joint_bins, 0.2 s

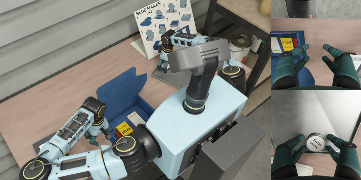R joints 67 44 -88 52 86 -69 -104, 556 -395 18, 0 0 -100, -37 93 0, 56, tips 19 -37 131, 19 36 131, -19 36 131, -19 -36 131. L joints 71 68 -85 137 75 -87 -20, 329 205 148, 1 0 -100, -1 100 0, 36, tips 19 26 131, 19 -26 131, -19 -26 131, -19 26 131. Torso joints 745. Base. Camera -225 449 1193, 49 -39 -78, -62 -79 0

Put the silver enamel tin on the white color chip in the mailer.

128 127 128 127 128 128 128 130 128 128 128 128 128 128 128 128 128 128 128 128 128 128 128 128 128 128 128 81 128 128 128 128 128 128 128 128 128 128 128 128 128 128 128 128
